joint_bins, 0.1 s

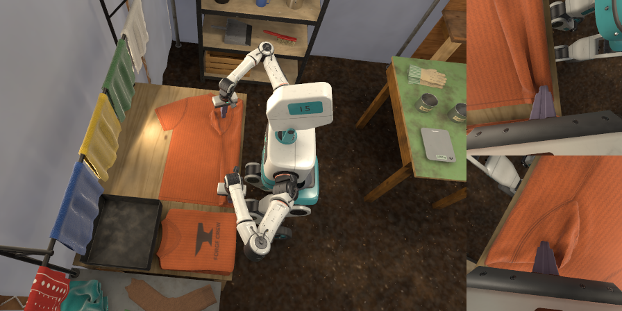R joints 119 64 -112 124 -79 85 -58, 376 -265 818, 3 2 -100, 90 43 4, 0. L joints 131 63 -121 141 -73 81 -18, 284 236 818, -1 0 -100, -100 -1 1, 0. Torso joints 199. Base. Camera 306 747 2304, -1 -46 -89, -99 -9 6

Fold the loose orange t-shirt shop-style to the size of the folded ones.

128 128 128 128 128 128 128 16 128 128 128 128 128 128 128 10 128 128 128 128
